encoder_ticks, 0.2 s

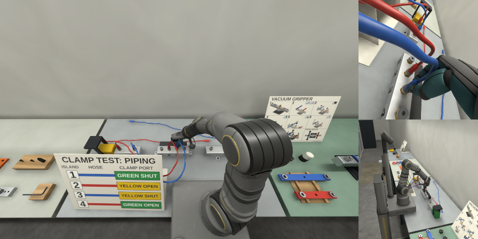R joints -27 8 -15 132 -118 -40 76, 353 170 100, -11 2 -99, 36 93 -2, 1, tips 13 30 104, 14 50 105, 6 38 53. Torso joints 581. Base. Camera 17 159 700, 66 0 -75, -1 -100 0
1741,2144,1875,3555,703,1591,2916,1,13,30,104,14,50,105,6,38,53,581,0,0,2048

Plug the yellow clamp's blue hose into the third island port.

1745,2155,1875,3552,711,1593,2904,0,16,59,89,19,21,89,6,38,53,580,0,0,2048
